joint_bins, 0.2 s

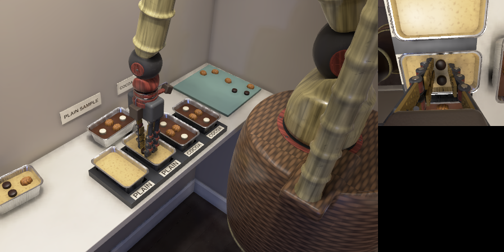R joints -15 21 50 97 0 12 -75, 452 114 65, 0 0 -100, 100 -1 0, 27. Torso joints 426. Base. Camera -101 669 796, 45 -62 -64, -77 -63 7

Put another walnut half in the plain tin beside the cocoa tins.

128 117 129 132 128 134 128 52 128 128 128 128
